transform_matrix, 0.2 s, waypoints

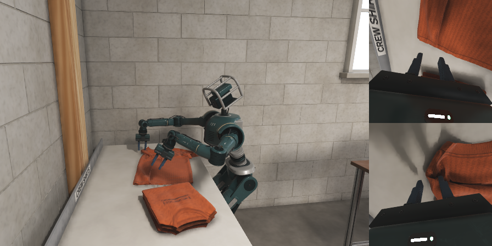R 606 -309 834, 8 0 -100, -99 -8 -8, 39. L 511 271 925, 51 -4 -86, -86 6 -51, 40. Base. Camera 555 1727 1527, -14 -96 -23, -99 14 0
right matrix: 0.075 -0.994 0.078 0.606 -0.997 -0.075 -0.002 -0.309 0.007 -0.078 -0.997 0.834; gripper: 0.039
left matrix: -0.072 -0.860 0.505 0.511 -0.997 0.061 -0.037 0.271 0.001 -0.507 -0.862 0.925; gripper: 0.040
base: 0.000 0.000 0.000

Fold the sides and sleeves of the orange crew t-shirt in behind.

right matrix: 0.075 -0.994 0.080 0.606 -0.997 -0.076 -0.003 -0.309 0.009 -0.080 -0.997 0.823
left matrix: -0.071 -0.860 0.505 0.511 -0.997 0.061 -0.038 0.271 0.002 -0.506 -0.862 0.925
